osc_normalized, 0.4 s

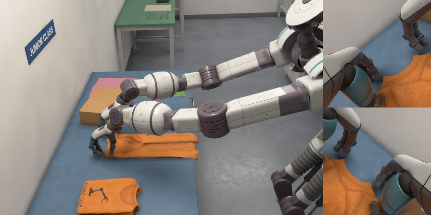R 1010 -123 844, -3 0 -100, 99 13 -3, 38, tips 21 29 153, 30 88 155, 6 87 155. L 1024 41 840, -3 0 -100, -99 15 3, 38, tips 21 -29 153, 30 -87 154, 6 -87 155. Base. Camera 687 1425 1892, 3 -86 -51, -100 -2 -4

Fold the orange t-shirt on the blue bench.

[0.001, -0.002, -0.115, 0.002, 0.004, -0.017, 0.35, 0.000, 0.000, 0.000, 0.000, 0.000, 0.000, 0.000, 0.000, 0.000, 0.000, -0.001, -0.108, -0.003, 0.004, 0.016, 0.36, 0.000, 0.000, 0.000, 0.000, 0.000, 0.000, 0.000, 0.000, 0.000, 0.000, 0.000, 0.000]
